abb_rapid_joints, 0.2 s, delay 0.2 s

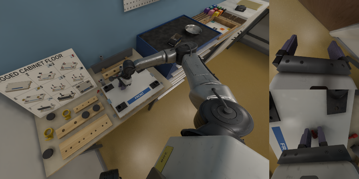R joints 69 60 -88 109 -91 56 -33, 481 -251 892, 9 41 -91, 98 -21 0, 23. L joints 24 -10 138 46 6 10 139, 78 362 393, -31 44 -84, 93 31 -19, 94. Torso joints 341. Base. Head -51 62. Camera 200 -50 1471, 30 -37 -88, -78 -63 0
T_ROB_R: MoveAbsJ [69.4,60.4,-88.5,108.8,-91.5,56.4,-33.3], vmax, fine, tool0;
T_ROB_R: g_MoveTo 22.8;
T_ROB_L: MoveAbsJ [23.8,-10.1,138.0,46.4,5.8,9.7,139.2], vmax, fine, tool0;
T_ROB_L: g_MoveTo 94.0;
Set_torso [340.8];
Set_base [0.0,0.0,0.0];
Set_head [-51.2,61.9];

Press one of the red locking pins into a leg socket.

T_ROB_R: MoveAbsJ [72.5,57.8,-91.0,108.7,-96.7,65.4,-33.2], vmax, fine, tool0;
Set_head [-51.1,61.9];
